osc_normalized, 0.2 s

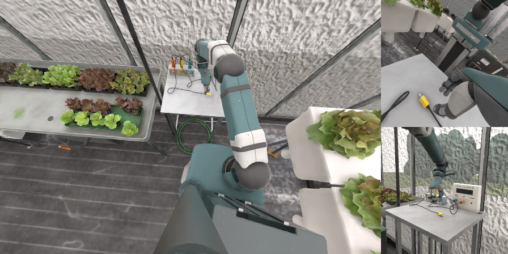R 549 225 86, 10 -10 -99, -95 -29 -6, 30, tips 15 25 125, 24 69 125, 7 70 125. Camera -6 187 773, 35 9 -93, 25 -97 0

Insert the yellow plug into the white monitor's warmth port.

[0.006, -0.022, -0.044, 0.004, 0.002, -0.014, 0.38, 0.000, 0.000, 0.000, 0.000, 0.000, 0.000, 0.000, 0.000, 0.000]
